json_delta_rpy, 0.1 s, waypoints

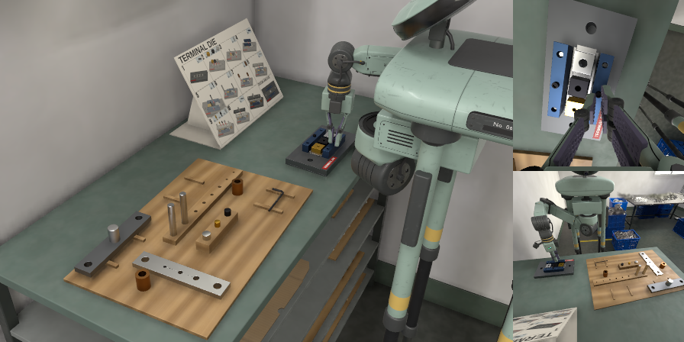R 444 -240 916, 0 -1 -100, -98 -22 1, 8. Base. Camera -77 1091 1707, 43 -72 -54, -86 -51 1

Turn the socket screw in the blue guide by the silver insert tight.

{"arm": {"position": {"x": 3.0, "y": -0.2, "z": -1.0}, "rotation": {"roll": 0.0, "pitch": -0.1, "yaw": -17.9}, "grip": 0.00}, "base": {"forward": -0.6, "left": 0.0, "turn_left": 0.0}}
